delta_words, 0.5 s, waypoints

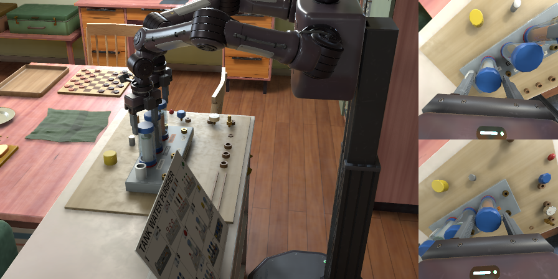R -182 738 1589, 0 100 0, 57 0 82, 65. L -209 737 1411, 0 100 0, 73 0 68, 66. Base. Camera 922, 0 49 87, 100 0 0

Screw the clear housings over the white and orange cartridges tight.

R right 1 near 1 ccw 42 L right 0 ccw 42 B500500500
